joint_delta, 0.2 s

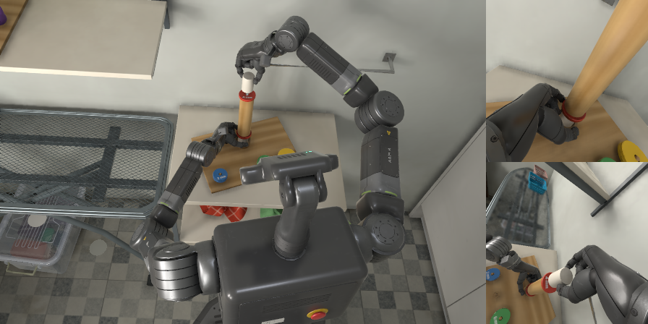R joints 105 22 -73 69 90 -75 1, 604 -47 333, 0 0 -100, 68 73 0, 18, tips 16 23 124, 16 68 126, 7 45 63, -10 43 56, -22 42 51. L joints 41 15 -42 81 43 -36 58, 601 -43 48, 6 -84 -55, -100 -8 0, 33, tips 15 -14 124, 15 -80 126, 7 -43 74, -10 -40 66, -22 -39 60. Torso joints 241. Base. Camera -281 202 1217, 55 -16 -82, -20 -98 6

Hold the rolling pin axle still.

R497499498498497500497485t502523493i503479494m500500500r500500500l500500500 L500500500500500500500501t500500500i500501500m500500500r500500499l500500500 B500500500
